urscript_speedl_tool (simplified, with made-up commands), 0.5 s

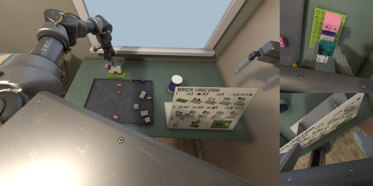R 456 308 274, 0 100 0, 92 0 -39, 110. L -226 572 637, 0 100 0, 4 0 100, 31. Head 23 58. Camera 696, 0 85 52, 100 0 0

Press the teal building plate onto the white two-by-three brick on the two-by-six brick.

right: speedl(in_tool([0.000, 0.000, 0.000, 0.00, 0.00, 0.00]), a=5)
right: rq_move(0)
left: speedl(in_tool([0.000, -0.001, 0.041, 0.00, 0.00, 0.00]), a=5)
left: rq_move(197)
set_head([0.00, 0.00])
